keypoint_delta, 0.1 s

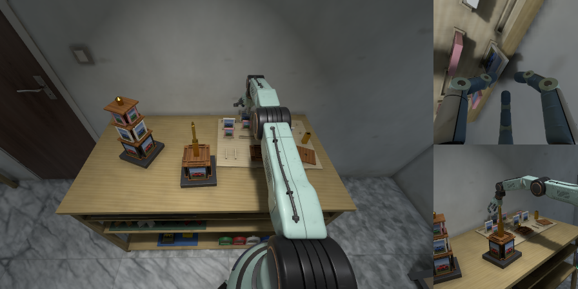R 181 641 893, 2 88 48, 3 -48 88, 34, tips 0 -25 146, 21 12 146, -22 13 146. Base. Head -34 47. Camera 764, 0 74 68, 100 0 0

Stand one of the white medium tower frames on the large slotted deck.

R500504500499501499500496506t500500500i501500500m500500500 B500500500
